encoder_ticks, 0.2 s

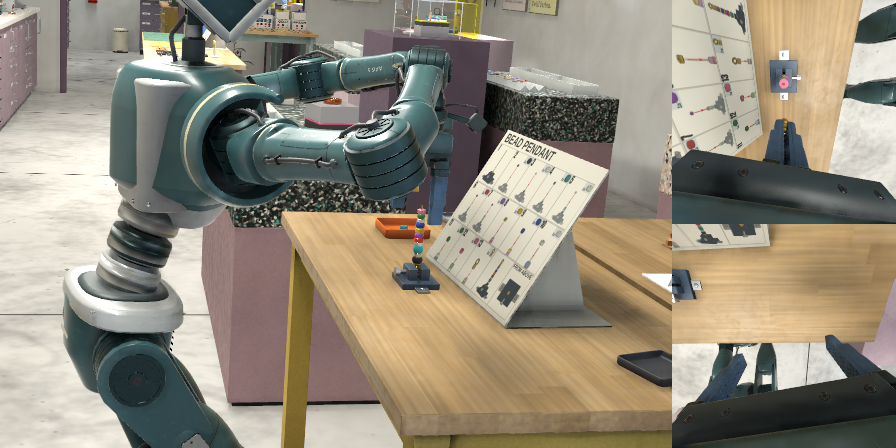R joints 116 78 -89 132 -68 106 -123, 297 -301 1054, 0 -1 -100, 0 -100 1, 110. L joints 98 12 -81 84 -83 102 137, 458 -1 1039, 0 0 -100, -90 44 0, 4. Torso joints 361. Base. Camera -439 -1637 1383, 40 89 -23, 92 -40 6
3367,2936,1037,3545,1276,3259,645,110,3167,2184,1128,2999,1106,3205,3609,4,361,0,0,2048

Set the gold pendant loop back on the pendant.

3367,2935,1037,3545,1277,3258,646,110,3181,2113,1125,2951,1114,3201,3731,0,361,0,0,2048
